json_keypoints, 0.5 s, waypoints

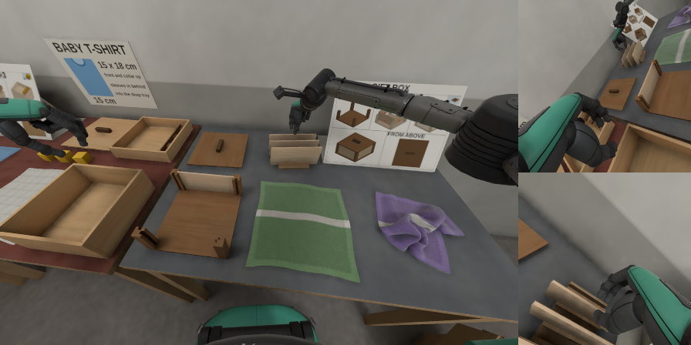R 700 -165 120, 0 1 -100, 100 -1 0, 19, tips 15 30 124, 23 64 125, 6 64 125, -10 40 66, -21 39 59. L 473 417 236, 13 -16 -98, -64 74 -21, 32, tips 15 -23 124, 24 -71 126, 6 -70 125, -10 -40 66, -21 -39 59. Base. Head -3 40. Camera 140 -4 490, 67 -3 -74, -4 -100 1
{"right": {"points": [700.5, -166.6, 240.3, 680.5, -165.2, 120.4, 719.4, -165.7, 120.2], "thumb": [15.2, 29.9, 124.4], "index": [23.4, 63.8, 125.0], "middle": [6.1, 63.7, 124.9], "ring": [-9.8, 40.3, 65.8], "little": [-21.2, 39.0, 59.4]}, "left": {"points": [458.0, 436.5, 353.4, 456.4, 436.3, 230.6, 489.7, 397.5, 241.3], "thumb": [15.1, -23.2, 123.9], "index": [23.9, -70.6, 125.6], "middle": [5.8, -70.4, 124.8], "ring": [-10.2, -40.0, 66.2], "little": [-21.5, -38.7, 59.3]}, "base": [0.0, 0.0, 0.000], "head": [-0.045, 0.700]}

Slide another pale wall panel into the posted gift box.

{"right": {"points": [701.2, -165.6, 195.1, 681.2, -164.2, 75.2, 720.3, -164.8, 75.0], "thumb": [15.0, 30.0, 124.2], "index": [23.4, 63.9, 125.0], "middle": [5.9, 63.1, 124.9], "ring": [-9.8, 40.3, 65.6], "little": [-20.6, 39.3, 60.0]}, "left": {"points": [457.7, 436.5, 353.7, 456.0, 436.5, 230.9, 489.5, 397.4, 241.7], "thumb": [15.2, -22.9, 123.9], "index": [23.8, -70.4, 124.9], "middle": [5.8, -69.8, 124.9], "ring": [-10.3, -40.9, 65.8], "little": [-20.8, -38.7, 59.9]}}
